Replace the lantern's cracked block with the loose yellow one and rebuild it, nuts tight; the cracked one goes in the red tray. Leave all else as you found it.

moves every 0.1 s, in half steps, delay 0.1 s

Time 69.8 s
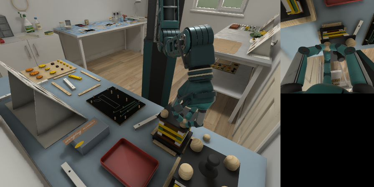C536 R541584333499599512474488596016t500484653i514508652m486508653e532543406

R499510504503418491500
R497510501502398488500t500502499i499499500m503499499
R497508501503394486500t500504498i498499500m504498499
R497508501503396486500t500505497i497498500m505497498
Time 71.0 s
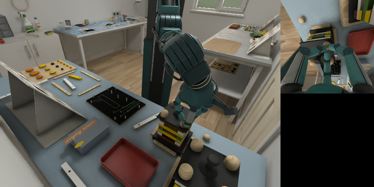C536 R540584332498599512401500487009t500489651i512507653m489506651e527529390

R501500503498604512500t500495502m498501501
R502500501498604512500t500499500
R502500501498604512500t500501500
R502500501498602512500t500502499
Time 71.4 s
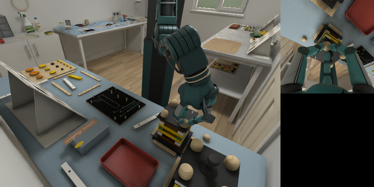C536 R540584333498599513420491559018t500482654i514508652m485509653e528539400

R500502500498596512500
R502510501499560508500
R501518503499514502500
R499514504501460496500i500500501
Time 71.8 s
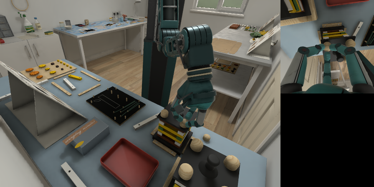C536 R541584333499599512472488595016t500484653i514508652m485508653e532543406

R499510504503418492500t500501500m502499500
R499508502502398488500i499499501m504498499
R499508502503394486500t500503499i498499501m505497499
R499508502503394486500t500504499i497498500m507496498
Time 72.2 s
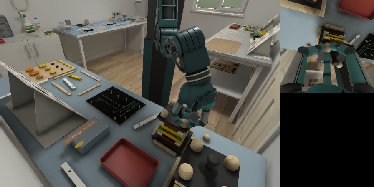C536 R541585333498599512431490571018t500483653i515508653m484509653e529541403

R497508501503392486500t500505498m508495497
R497510501504394484500t500506497i496498498m509495495
R497508501505402487500
R499498502503436491500t500501500i500500499m502499499
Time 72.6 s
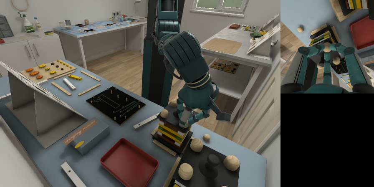C536 R541585333498599511400497502017t500483653i514508653m485509653e527532392

R500490500503482497500t500502499m502499499
R498490499501538503500i500500499
R500494500499580508500t500503499
R501498504498600512500t500501500
